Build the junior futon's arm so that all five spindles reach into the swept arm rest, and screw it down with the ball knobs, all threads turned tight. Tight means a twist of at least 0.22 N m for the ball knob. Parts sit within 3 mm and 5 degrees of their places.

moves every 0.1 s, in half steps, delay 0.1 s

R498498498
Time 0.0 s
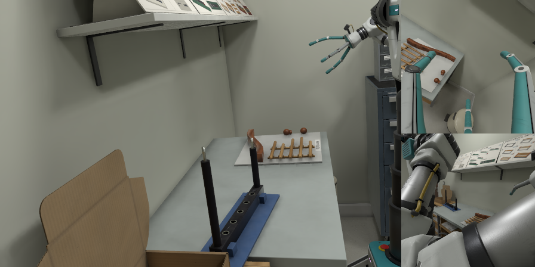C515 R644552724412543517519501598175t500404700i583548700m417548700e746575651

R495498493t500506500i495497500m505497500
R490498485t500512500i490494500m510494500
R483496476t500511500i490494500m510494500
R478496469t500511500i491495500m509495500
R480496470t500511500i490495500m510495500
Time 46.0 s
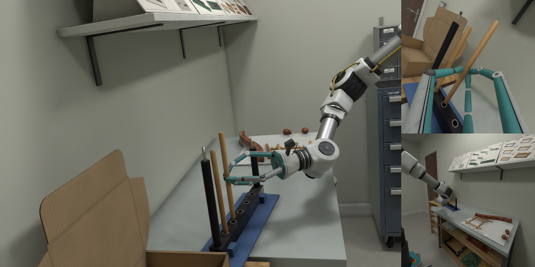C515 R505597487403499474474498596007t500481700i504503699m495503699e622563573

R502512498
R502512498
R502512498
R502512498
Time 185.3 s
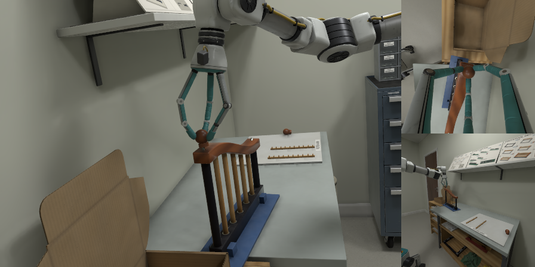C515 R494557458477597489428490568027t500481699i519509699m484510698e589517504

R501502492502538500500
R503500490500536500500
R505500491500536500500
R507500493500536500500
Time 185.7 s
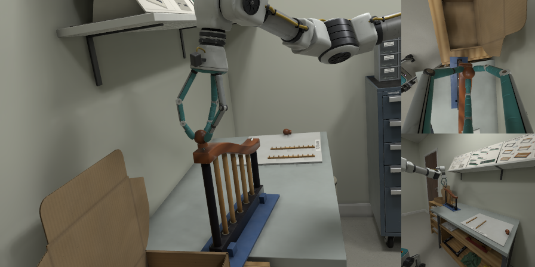C515 R493558457475597494443490581027t500481699i518510699m483510698e588518502

R507500495500534500500e496498488
R506494497500526500500
R506490499
R504488499
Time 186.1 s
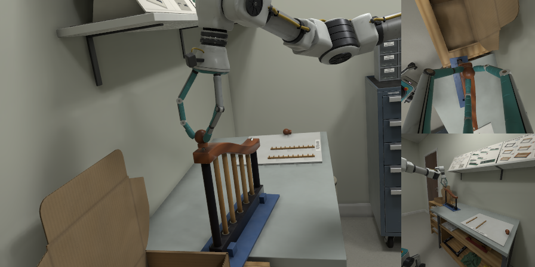C515 R494557457475597499457490590027t500481699i518510699m483510698e588518500

Rt501510497i485490494m511493497
hold
hold
hold
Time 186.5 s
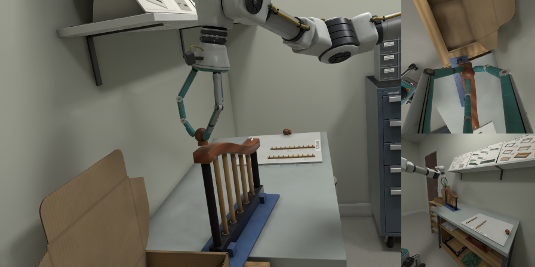C515 R494556457475597499459490590027t500481699i517511699m482509699e588517500

hold
R504494498t501510497i487490495m512494496
R504490498
R504484498
R504482498
hold
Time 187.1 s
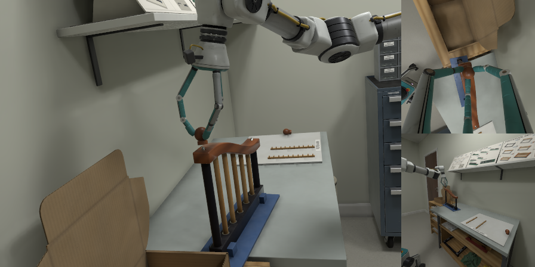C515 R494556457475597499459490590027t500481699i517510699m482510699e588517500

hold
hold
R504496499
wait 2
R502496502500490500500
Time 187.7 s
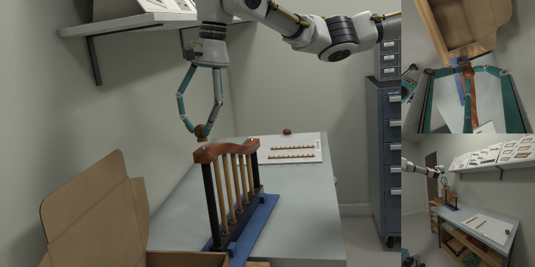C515 R494554457475597499459490590027t500481699i517510699m482510699e588516499

R502498504500478500500t501510497i487489495m512495496
R501498506500470500500
R501498506500466500500
R501496506500464500500
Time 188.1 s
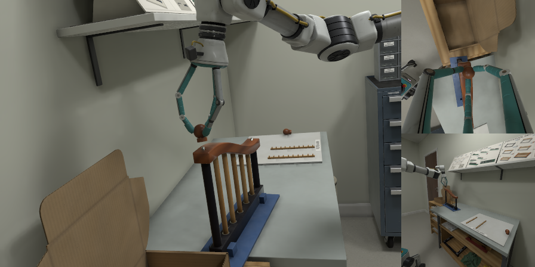C515 R493554458475597496449490586027t500481699i518510699m483510698e588516501

R501496504500464500500
R501496504500464500500
R501498506500464500500
R499496506500464500500
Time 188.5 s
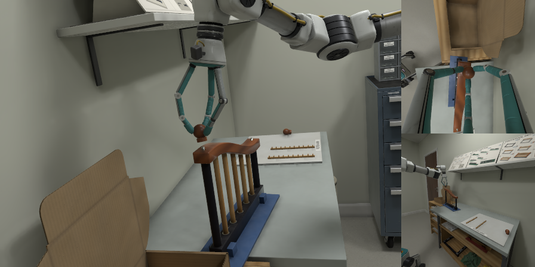C515 R493554458477597492433490574027t500481699i518510699m483510698e588516502

R499496506500464500500
R499496506500464500500
R501498506500464500500
R501498506500464500500
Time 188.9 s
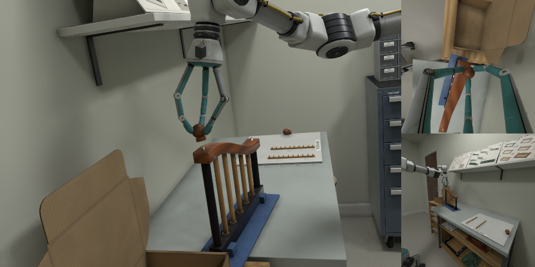C515 R492554459479597487420491559027t500481699i518510699m483510698e588514503

R501498506500464500500
R499498504500464500500
R499496504500466500500
R500496502500476502500
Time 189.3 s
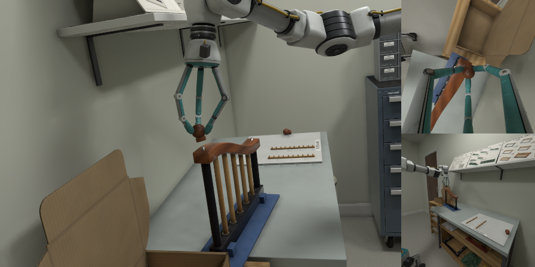C515 R492555460482597483410491543027t500481699i518510699m483510698e588513503

hold
hold
R504498499500498500500
hold
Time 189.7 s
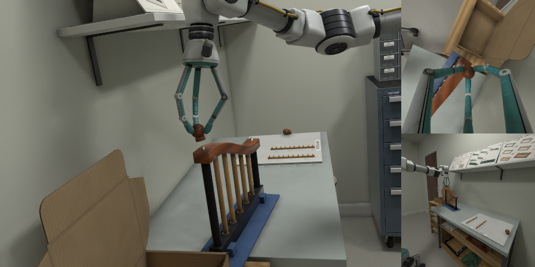C515 R492554461483597482407490535027t500481699i518510699m483510698e588512503

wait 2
R506498497
R507498495
R509502493
R511504491e501498506
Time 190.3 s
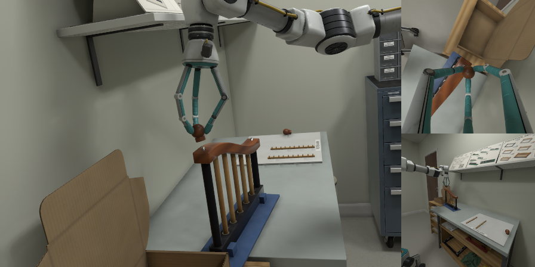C515 R492555460483597481407491535027t500481699i518510699m483510698e588512502

R513506488e501502506
R513504488
R513506488m511493497
R511506489
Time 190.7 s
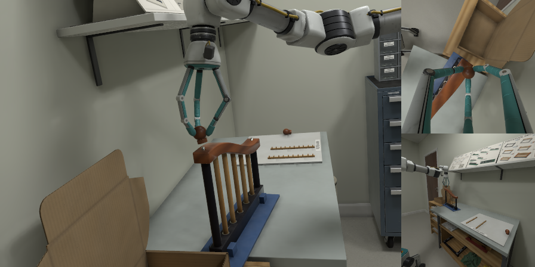C515 R493556459483597481407490535027t500481699i518510699m483510698e588512504

R509506491
R507506493
R505506495
R506506497
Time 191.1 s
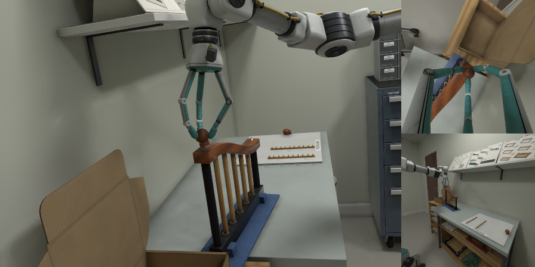C515 R494557458483597481407490535027t500481699i517510699m483510699e588514504

hold
R504506498
hold
R504506498500500500500
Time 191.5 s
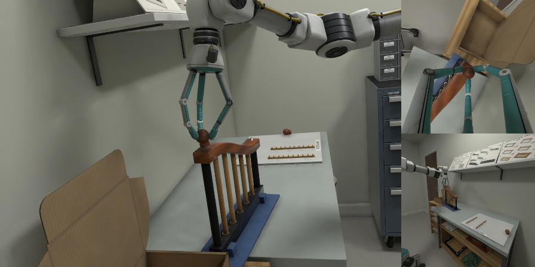C515 R494557458483597481407490535027t500481699i518510699m483510699e588514505

hold
hold
hold
R504504499500512500500
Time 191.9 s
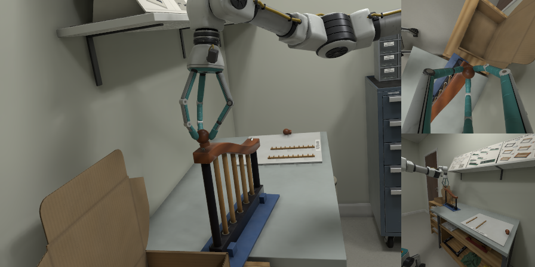C515 R494557458482597481407490535027t500481699i518510699m483510699e588514505

R506504499500522500500
R506504499500532500500
R504504499500534500500
R502504498500536498500t501510497i485491494
